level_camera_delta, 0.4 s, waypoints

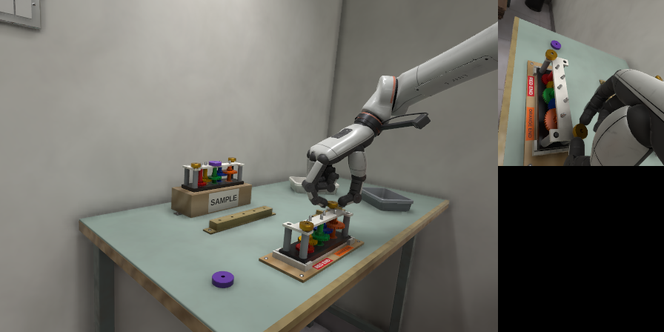R 199 191 653, 0 100 0, -97 0 -25, 13, tips 26 42 154, 25 90 157, 9 63 101, -14 59 91, -30 58 82. Base. Camera 1065, 1 17 99, 100 -7 0

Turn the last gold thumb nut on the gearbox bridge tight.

R500500500500500500494t482505500i516495499m500500500r500500499l500500500 B500500500
